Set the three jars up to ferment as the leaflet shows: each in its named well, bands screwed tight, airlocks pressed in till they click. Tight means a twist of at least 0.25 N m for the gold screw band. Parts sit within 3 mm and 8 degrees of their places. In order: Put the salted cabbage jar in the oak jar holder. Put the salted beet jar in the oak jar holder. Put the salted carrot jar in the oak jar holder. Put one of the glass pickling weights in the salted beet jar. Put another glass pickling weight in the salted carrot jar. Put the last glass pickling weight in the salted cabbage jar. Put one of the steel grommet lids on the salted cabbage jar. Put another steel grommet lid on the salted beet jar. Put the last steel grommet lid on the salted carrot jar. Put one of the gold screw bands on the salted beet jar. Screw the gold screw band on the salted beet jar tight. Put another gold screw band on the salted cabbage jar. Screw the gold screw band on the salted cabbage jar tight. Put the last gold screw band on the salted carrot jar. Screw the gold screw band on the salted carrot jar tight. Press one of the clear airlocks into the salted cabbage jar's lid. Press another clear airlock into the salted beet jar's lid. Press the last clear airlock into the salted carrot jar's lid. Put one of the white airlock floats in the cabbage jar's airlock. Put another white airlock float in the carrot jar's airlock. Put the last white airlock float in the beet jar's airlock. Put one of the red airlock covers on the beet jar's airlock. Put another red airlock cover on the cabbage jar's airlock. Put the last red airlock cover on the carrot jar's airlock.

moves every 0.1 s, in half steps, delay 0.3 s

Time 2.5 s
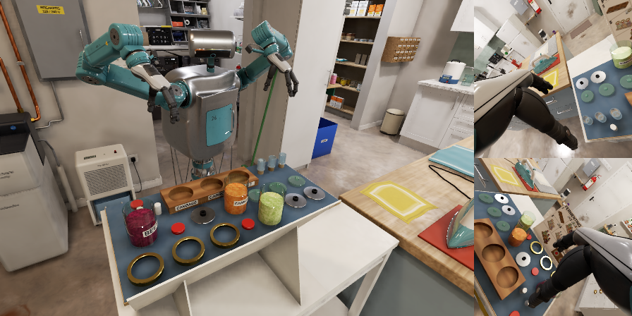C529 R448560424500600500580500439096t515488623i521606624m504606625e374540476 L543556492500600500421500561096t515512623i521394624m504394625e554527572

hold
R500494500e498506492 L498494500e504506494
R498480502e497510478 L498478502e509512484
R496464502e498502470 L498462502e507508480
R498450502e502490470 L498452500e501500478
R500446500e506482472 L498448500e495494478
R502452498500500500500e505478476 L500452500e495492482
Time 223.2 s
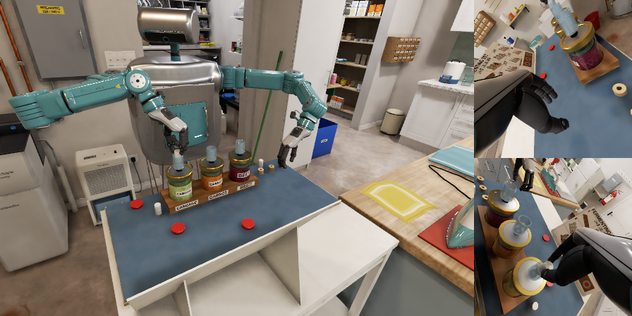C529 R457590423500600500591501458007t515531624i515562626m506544571e366556411 L553613452499600500569501573046t515484625i521423625m504423625e566556538

R500498500t500501500i500499500
Rt501500500i500499500
Rt500499500i500501500
Rt500498500i500502500
Rt500498500i500503500
R500496500t500497500i500503500
R498484498500506500500t500493500i500508500m500500501
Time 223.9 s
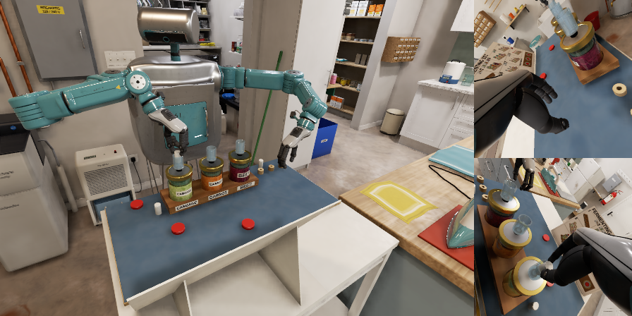C529 R457590423500600500591501458008t516530625i515563626m506544571e366557411 L553613452499600500569501573046t515484625i521423625m504423625e566556538

R491474489500516500500m500500502
R468488466500534500500
R447514443500546500500m500500502
R443548441500544500500
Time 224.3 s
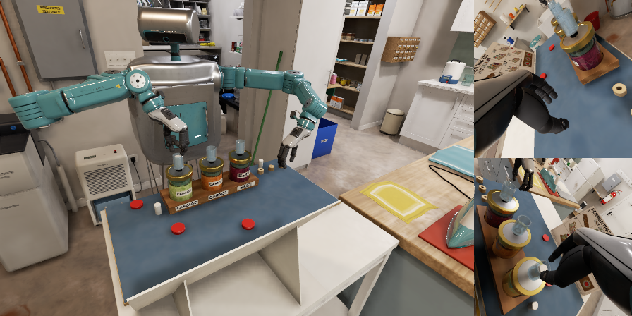C529 R456588422500600500589500455016t515525625i515569626m506544572e366555411 L553613452499600500569501573046t515484625i521423625m504423625e566556538

R451576449500536500500
R464594462500528500500
R474602472498522502500
R483606483498520502500e492536508
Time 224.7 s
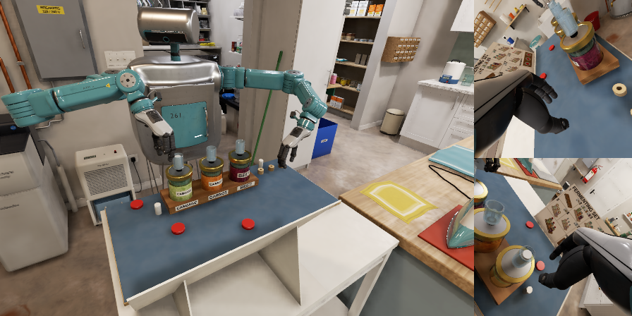C529 R446594412500600501572500431021t515522625i515572626m506543574e356559415 L553613452499600500569501573046t515484625i521423625m504423625e566556538

R491604489500516500500
R494584496500512500500
R496558498500508500500
R500530500
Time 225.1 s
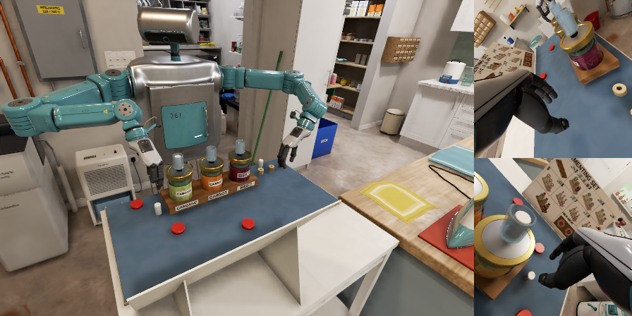C529 R441613407499600501561501421021t515522625i515572626m506544574e353565417 L553613452499600500569501573046t515484625i521423625m504423625e566556538

hold
R500500500
hold
hold
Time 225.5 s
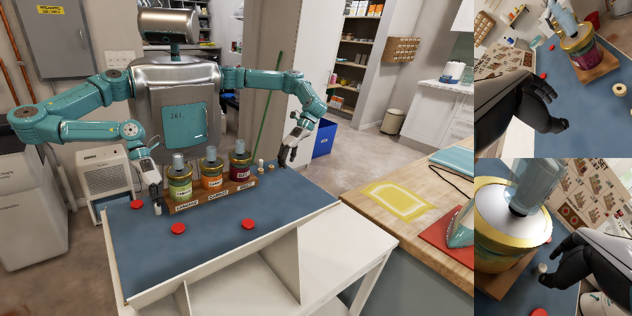C529 R440626406499600501556501417021t515522625i515572626m506543574e354571418 L553613452499600500569501573046t515484625i521423625m504423625e566556538

R502510500
R502522500
R502524500
R500520500
R500512500
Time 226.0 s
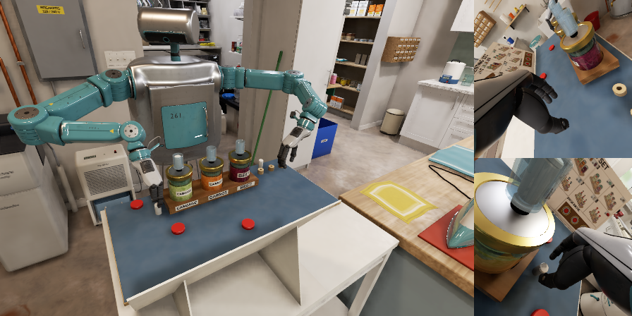C529 R441627406500600501556501417021t515522625i515572626m506544574e354571418 L553613452499600500569501573046t515484625i521423625m504423625e566556538

R500504500
hold
hold
Rt500506500i500494500
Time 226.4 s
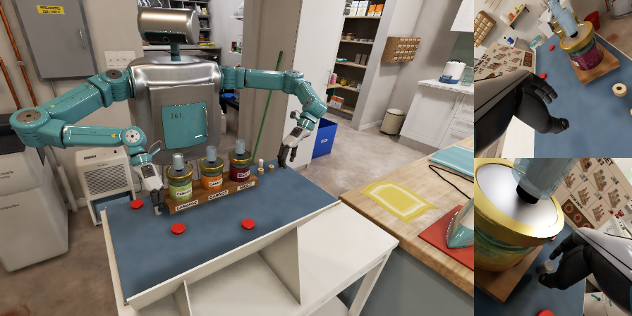C529 R441631406499600501556501417021t515522625i515572626m506544574e354573418 L553613452499600500569501573046t515484625i521423625m504423625e566556538

hold
Rt500506500i500494500
Rt500505500i500493500
Rt500505500i500494500
Ri500493500
Rt499500500i500496500
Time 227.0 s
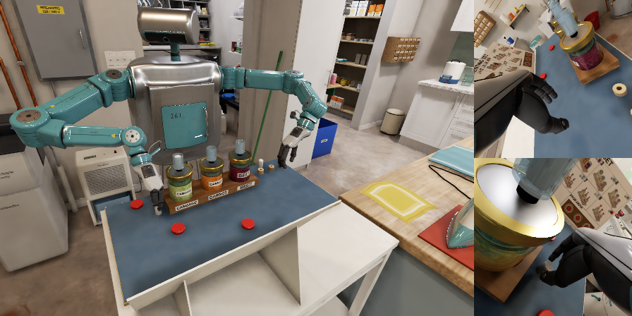C529 R441631406499600501556501417013t515527625i515567626m506543574e354573418 L553613452499600500569501573046t515484625i521423625m504423625e566556538

Rt500503499i501496499m500500499
R500492500m500500498
R500474500m500500497
R504446498498496500500
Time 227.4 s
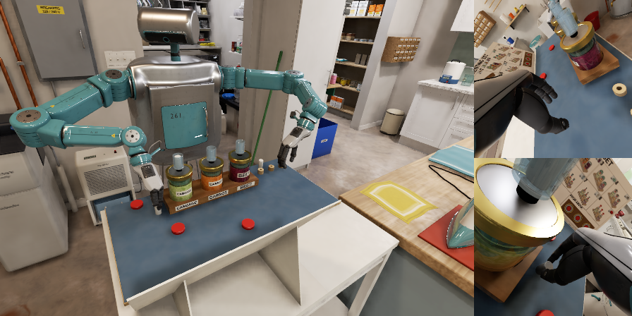C529 R441631406500600501556501417008t515529625i515561626m506544574e354573418 L553613452499600500569501573046t515484625i521423625m504423625e566556538

R510416499500492500500
R518400499500490500500e511454487
R528396500500490500500e523452481
R542398500500488500500
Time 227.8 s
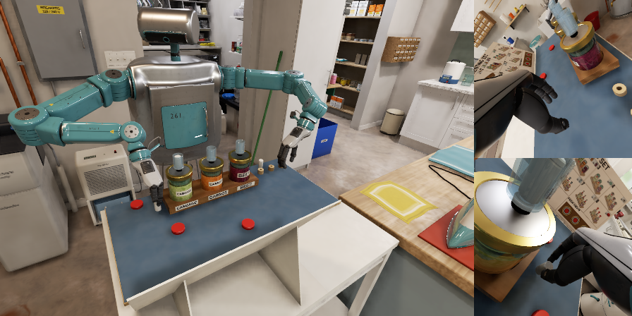C529 R441625406500600500557500418007t515530625i516561626m506544571e354571418 L553613452499600500569501573046t515484625i521423625m504423625e566556538

R552404503500486500500
R562412510500486500500 L500500500
R569420518500484500500
R576430531500484500500
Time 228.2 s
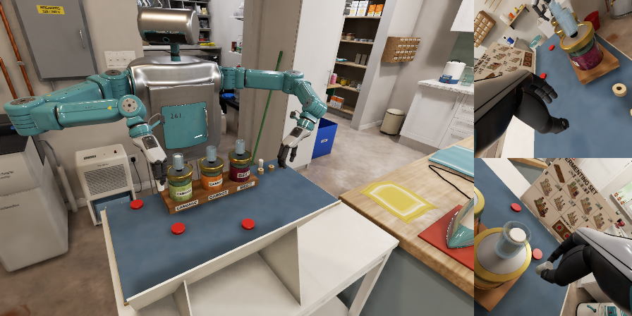C529 R447604406500600500563500423007t515530625i516561626m506544571e359562414 L553613452499600500569501573046t515484625i521423625m504423625e566556538

R580442543500482500500
R579456557500482500500e587468493
R574470572500480498500e582474499
R563486586500478498500e574484502
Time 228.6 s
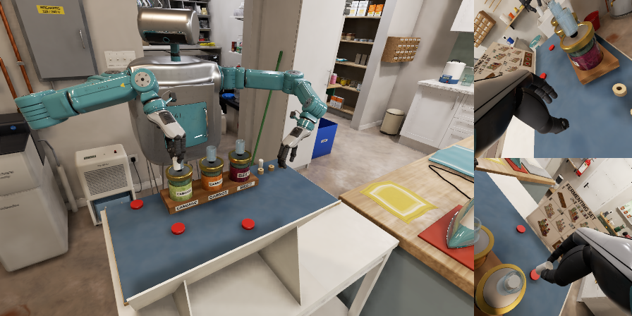C529 R463585411500600500573500432007t515530625i516561626m506544571e379554409 L553613452499600500569501573046t515484625i521423625m504423625e566556538

R549500595500476500500e570492506
R533510586500476500500e556498507
R518514563500478498500
R508514539502482498500
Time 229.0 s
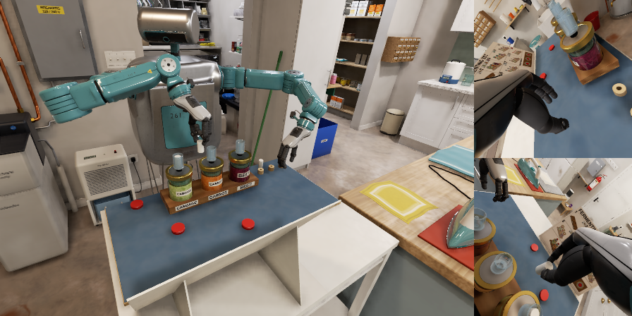C529 R477579424500600500581500442007t515530625i516561626m506544571e392550409 L553613452499600500569501573046t515484625i521423625m504423625e566556538

hold
R500502504
hold
hold
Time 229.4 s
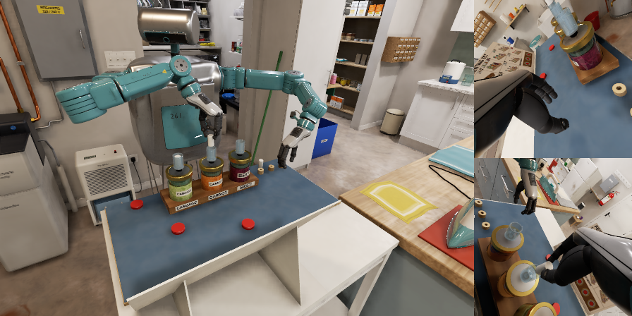C529 R482582438500600500589500455007t515530625i516561626m506544571e400550409 L553613452499600500569501573046t515484625i521423625m504423625e566556538

R498506498
R498514498
R500524500
R500532500
R502532500
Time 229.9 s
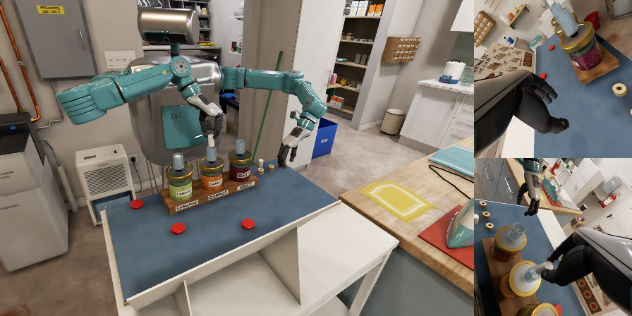C529 R482582438500600501590500456007t515530625i516561626m506544571e400551409 L553613452499600500569501573046t515484625i521423625m504423625e566556538

R502526500
R500516502
hold
hold
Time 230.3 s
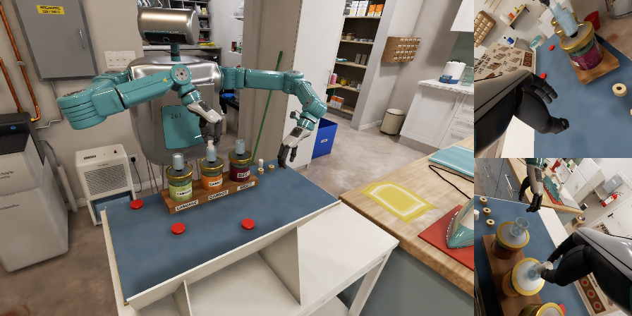C529 R482588438500600501590500456007t515530625i516561626m506544571e399555409 L553613452499600500569501573046t515484625i521423625m504423625e566556538

hold
Rt501501500i500499500
R500498498t501500500i500499500
Rt500499500i500501500
R500500500t500498500i500502500
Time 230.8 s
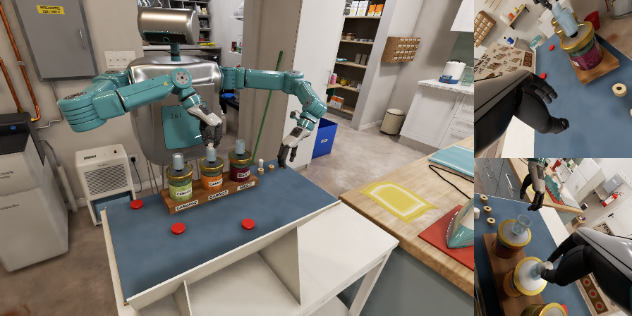C529 R482590439500600501590500456007t515530625i516561626m506544571e399556409 L553613452499600500569501573046t515484625i521423625m504423625e566556538

Rt500498500i500503500
R502498502500498502500t500497500i500503500
R504486504500492502500t500492500i500509500m500500501
R511474511500484500500t499494499i499508499m500500502
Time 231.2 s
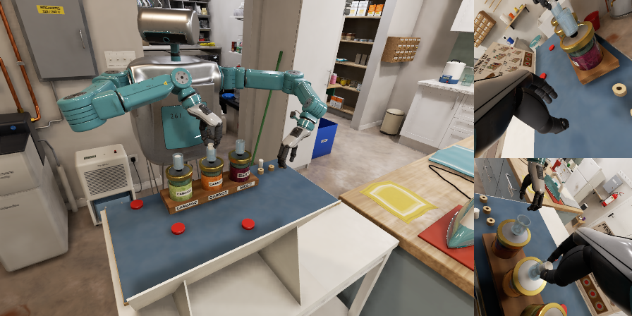C529 R482590438500600501590500456010t516528625i516563626m506544571e399556409 L553613452499600500569501573046t515484625i521423625m504423625e566556538

R538474536500468498500
R564480562500458500500t500499500m500500502
R580492577500458500500e583490525
R582502579500464500500
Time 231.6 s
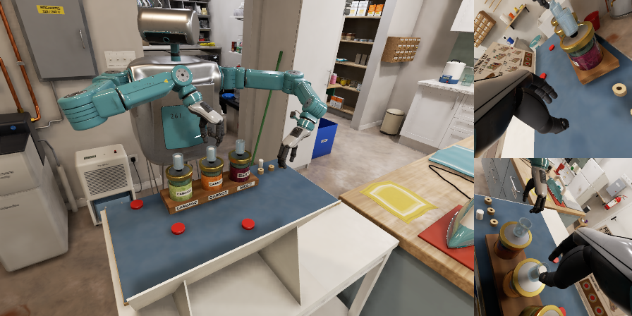C529 R483587440499600501592501462019t515522625i516570626m507544572e400554409 L553613452499600500569501573046t515484625i521423625m504423625e566556538

R580514579500470498500
R580524577500472498500i500499500
R578532575500472498500
R576540575500472498500e569506548
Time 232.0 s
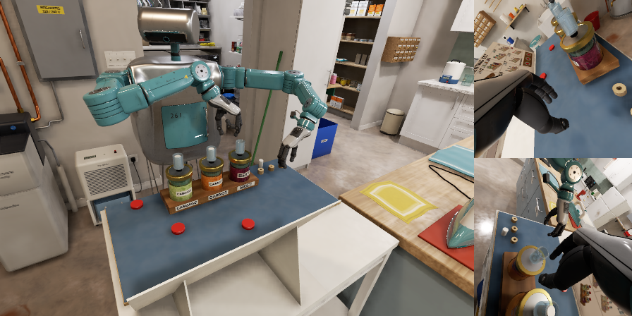C529 R501585456499600500600501493021t515521625i515572625m507544574e421553416 L553613452499600500569501573046t515484625i521423625m504423625e566556538

R572552570500472498500e563512550
R566562564500474498500
R559578558500474498500
R551588549500472498500
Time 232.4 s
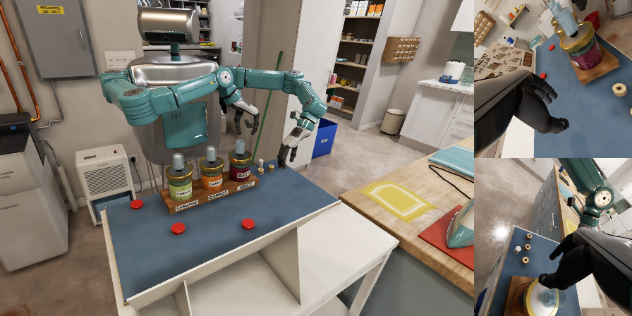C529 R515592470499600500599501511021t515521625i515572625m507544574e434555424 L553613452499600500569501573046t515484625i521423625m504423625e566556538

R540598538502474498500
R527602526500476498500
R515588515500482498500
R506562506500488500500
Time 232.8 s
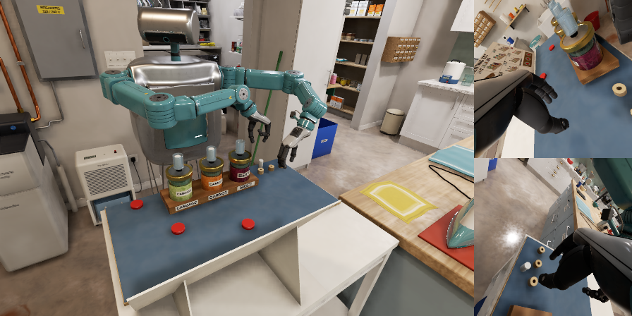C529 R528607482499600500595501531021t515521625i515572625m507544574e445563435 L553613452499600500569501573046t515484625i521423625m504423625e566556538

R500532500500494500500
R500512498
hold
hold
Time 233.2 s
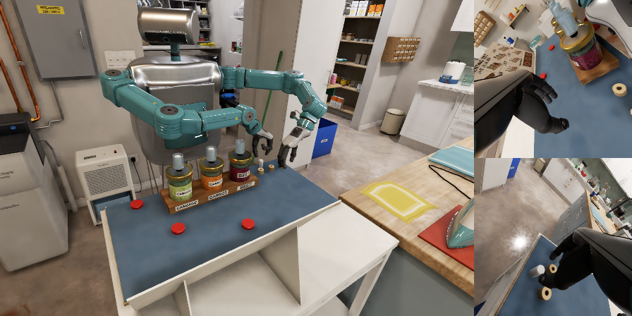C529 R532625486499600500590501544021t515521625i515572625m507544574e447574441 L553613452499600500569501573046t515484625i521423625m504423625e566556538

hold
R498512502
R498524502
R500526502
R500520500
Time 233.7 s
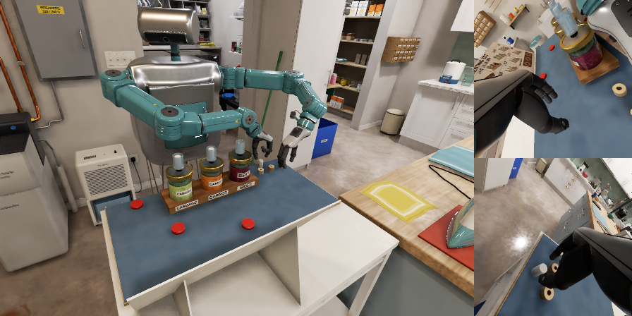C529 R532626486500600500590500544021t515521625i515572625m507544574e447575442 L553613452499600500569501573046t515484625i521423625m504423625e566556538

hold
R500504500
hold
hold
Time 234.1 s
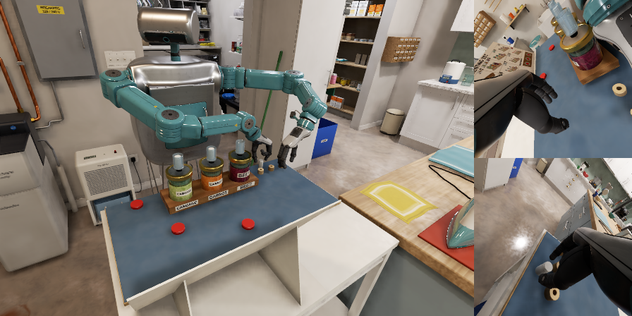C529 R532631487500600500590500545021t515521625i515572625m507544574e447577442 L553613452499600500569501573046t515484625i521423625m504423625e566556538

hold
Rt500506500i500495500
hold
Ri500495500
Rt500505500i500495500
Rt500505500i500495500
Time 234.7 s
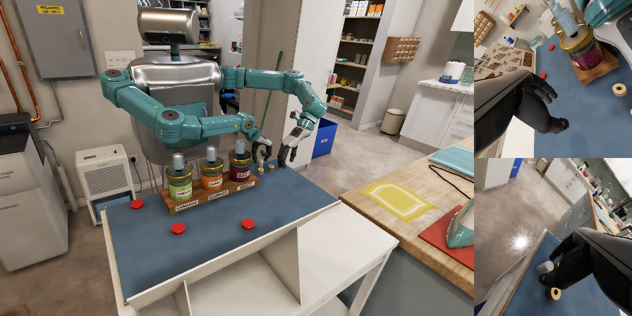C529 R532631487500600500590500544017t515524625i515569625m507544574e447577442 L553613452499600500569501573046t515484625i521423625m504423625e566556538

Rt500505500i500495500
Rt500505500i501495500
Rt500502499i500498499
Rt500502499i500497499m500500499
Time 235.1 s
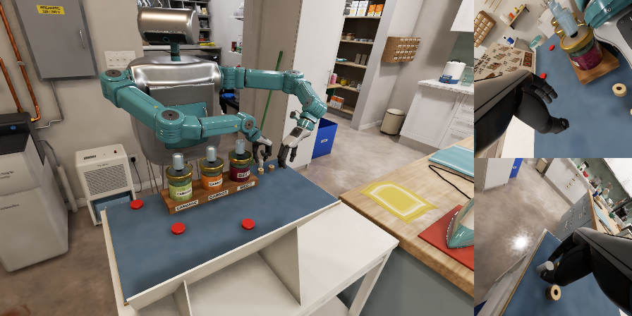C529 R532631487500600500590500544008t515530625i515563626m507544574e447577442 L553613452499600500569501573046t515484625i521423625m504423625e566556538

Rm500500498
R500492500m500500497e500488496
R500476498
R496450494500498500500
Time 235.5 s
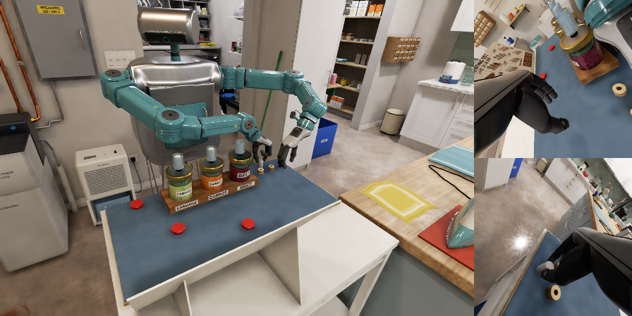C529 R532631487500600500590500544007t515531624i515562625m507544573e447577442 L553613452499600500569501573046t515484625i521423625m504423625e566556538

R493422490
R487408481
R480404473e486436465
R474408464500498500500e480426461
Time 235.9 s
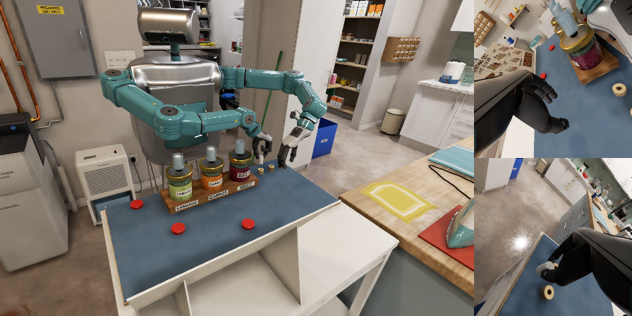C529 R532624486500600500589500545007t515531624i515562625m507544571e447574441 L553613452499600500569501573046t515484625i521423625m504423625e566556538

R470412460e472424460
R465416454e466428462
R461420450e458424463
R459426446e454440465
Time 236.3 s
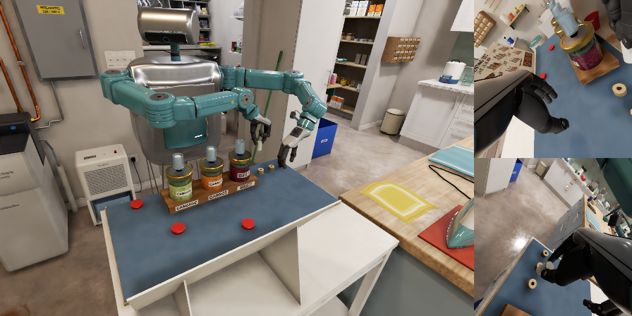C529 R527604480500600500589500546007t515531624i515562625m507544571e444561434 L553613452499600500569501573046t515484625i521423625m504423625e566556538

R455432439500498502500e450462465
R452442433e444480463
R448456429500496500500e440486462
R453478439
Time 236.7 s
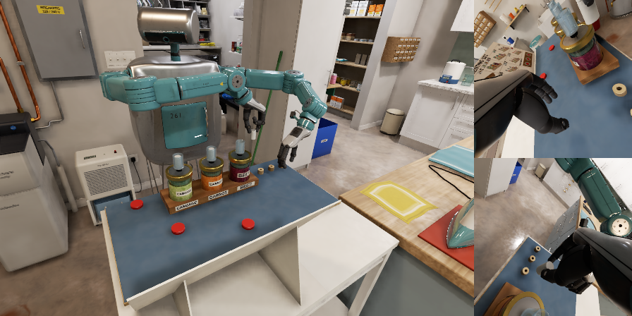C529 R517585467500600500589500546007t515531624i515562625m507544571e432545424 L553613453499600500569501573046t515484625i521423625m504423625e566556538

R468508460
R485522479
R496514492
hold
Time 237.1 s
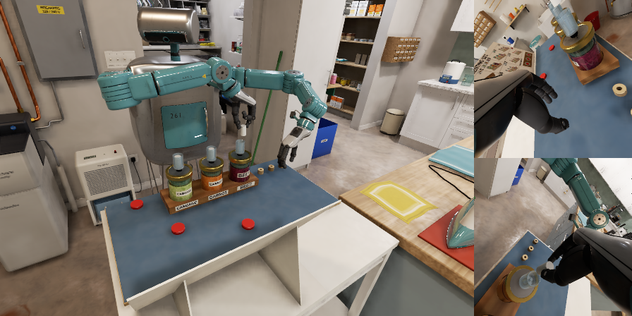C529 R508579456501600500588499548007t515531624i515562625m507544571e423543418 L553613452499600500569501573046t515484625i521423625m504423625e566556538

R500500502500498502500
hold
hold
R500506502
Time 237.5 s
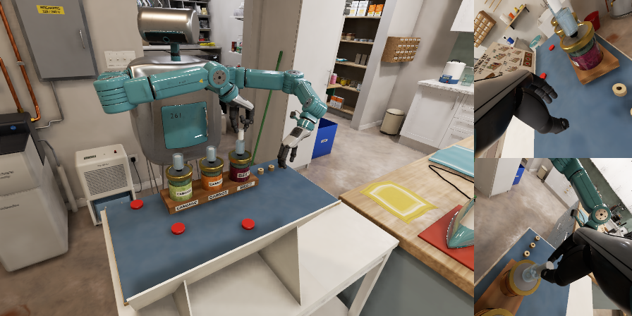C529 R507582454500600500588500548007t515531624i515562625m507544571e421545417 L553613452499600500569501573046t515484625i521423625m504423625e566556538

R500514504
R500526504
R500532500
R502532498
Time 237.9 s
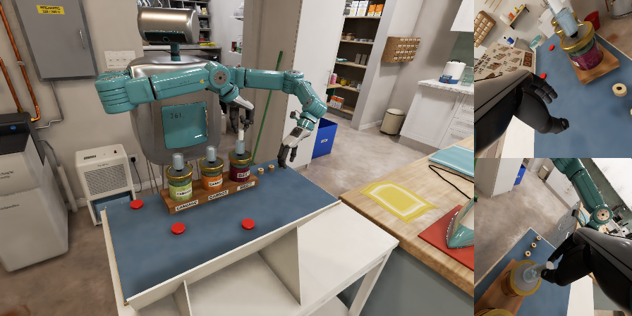C529 R507583454499600500587500549007t515531624i515562625m507544571e421545417 L553613452499600500569501573046t515484625i521423625m504423625e566556538

R502528500
R502516500
hold
hold
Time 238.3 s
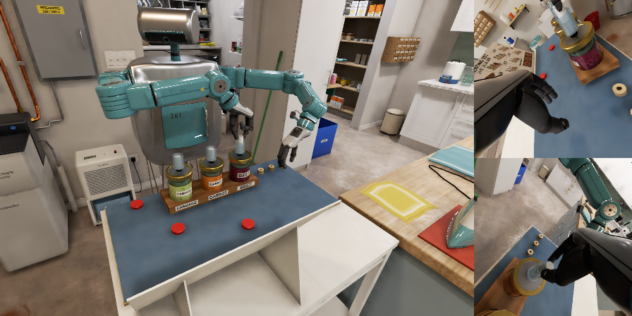C529 R507589455499600500587501549007t515531624i515562625m507544571e421549416 L553613452499600500569501573046t515484625i521423625m504423625e566556538

hold
R500498500t500501500i500499500 L491494485500494500500t500505500i500495500m500495500
Rt500501500i500499500 L478492467500488500500
Rt500499500i500501500 L463498444500488500500t500504500e493486451
R500500500t500498500i500502500 L452508427500488500500e488488433
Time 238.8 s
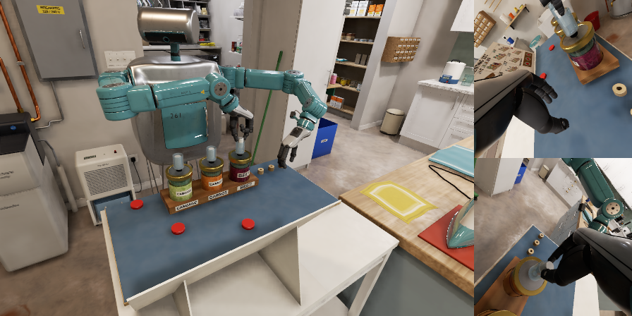C529 R507590455499600500587501549007t515531624i515562625m507544571e421550416 L553613452499600500569501573046t515484625i521423625m504423625e566556538

Rt500497500i500503500 L447516419500488500500
R500498500t500497500i500503500 L447522419500490500500
R496484496500502500500t500497500i500504500m500500501 L449524419498492500500
R489472487500504500500m500500502 L447524421498492498500
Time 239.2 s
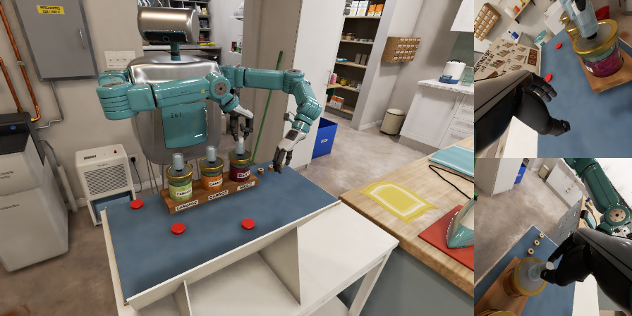C529 R507590455499600500587500549009t515529625i515563626m507544571e421549416 L546613442499600500562501578055t515488625i521418625m504418625e564554529

R462472464500508500500 L447526421498490498500
R438478438500508500500m500500502 L449530421500490500500e456510425
R424486423500508500500e410500469 L449532421500492500500e448510423
R420496421500506500500e409502475 L449532421498492500500
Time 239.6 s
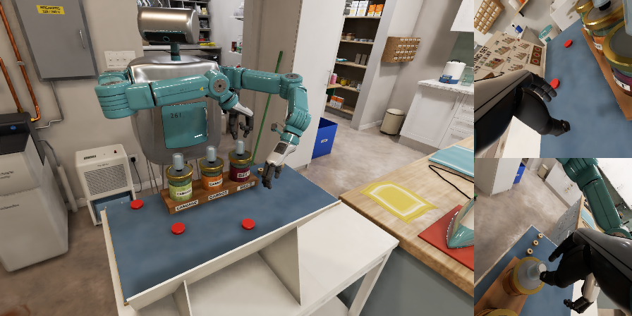C529 R507587453499600500588500547014t515526625i515567626m507544572e420548416 L534617425499600500557500582055t515488625i521418625m504418625e558556512

R420502421500506500500e409510481 L448534423498488500500
R422504423e413516487 L452538429498488498500
R422506421500504502500e414512493 L463534444498488498500
R422510421500506502500 L478530465500488500500
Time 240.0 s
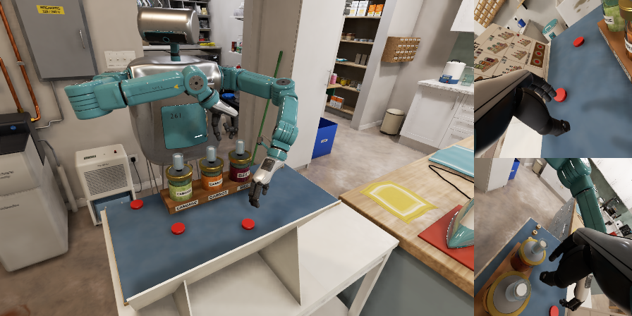C529 R492584439500600500591500542015t515526625i515568626m507544574e402548410 L523624408499600500552500586055t515488625i521418625m504418625e547559496

R422510423 L491516483
R422512423500504500500
R424514421500504500500 L500500498
R422514421500504502500
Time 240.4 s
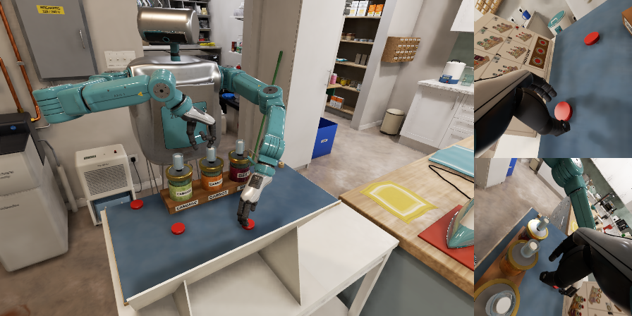C529 R475585422500600500592500539015t515526625i515568626m507544574e384551408 L515631396499600500544500590055t515488625i521418625m504418625e535564485

R422516423500506502500e447506513
R424518423500506502500e449504515
R424520423500506502500e455506515
R424522423e463508514
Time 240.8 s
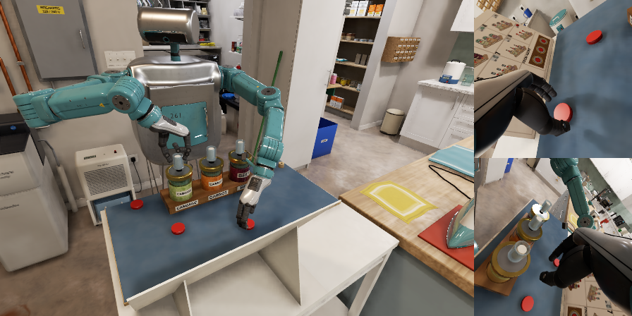C529 R458588406500600500593500536015t515526625i515568626m507544574e369555411 L514632395499600500543500590055t515488625i521418625m504418625e534565485

R424526423500506500500
R428530428500508500500
R445530447500508502500
R464528466498506502500
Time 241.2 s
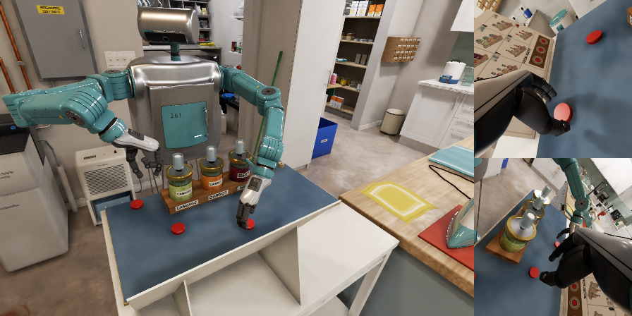C529 R439593388500600501595500532015t515526625i515568626m507544574e358557414 L514632395499600500543500590055t515488625i521418625m504418625e534565485

R485518483498504502500
hold
R500500500
hold
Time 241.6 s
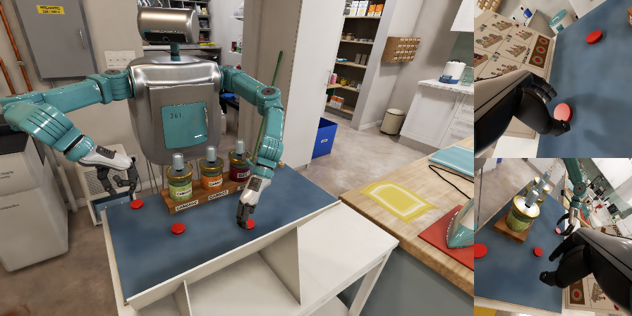C529 R429598378500600501596500528015t515526625i515568626m507544574e355559416 L514632395499600500543500590055t515488625i521418625m504418625e534565485

hold
L502512500
L504524502
L502528502
L500522500
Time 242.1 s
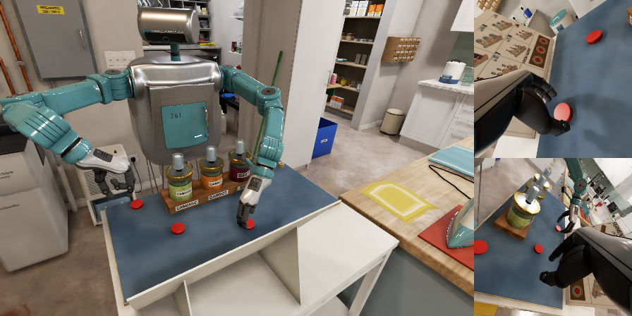C529 R428599378499600500596501527015t515526625i515568626m507544574e355559416 L514632395499600500543500590055t515488625i521418625m504418625e533566485

L500512500
hold
hold
hold
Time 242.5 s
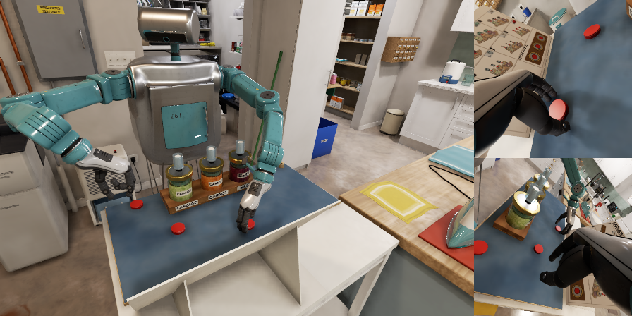C529 R428599378499600500596501527015t515526625i515568626m507544574e355559416 L515637395499600500543500590055t515488625i521418625m504418625e532569484

Lt500493500i500506500m500506500
Lt500488500i500511500m500511500
Lt500488500i500512500m500512500
Lt500489500i500511500m500511500
Lt500497499i500501499m501501499
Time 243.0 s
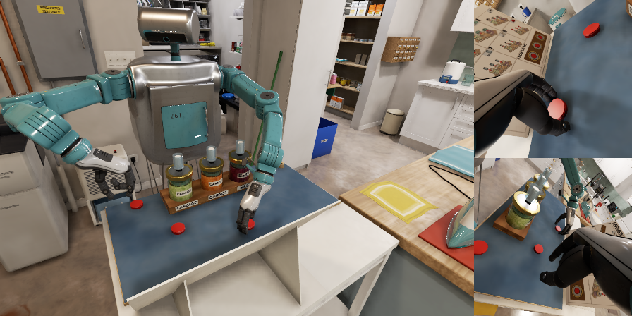C529 R428599378499600500596501527015t515526625i515568626m507544574e355559416 L515637396499600500543500590053t515487625i521419625m504419625e532569485

Lt501492498i500503499m501501499
Lt501487496i500505498m501502498
Lt501488497
L500492500t500487497i499509498m500506498
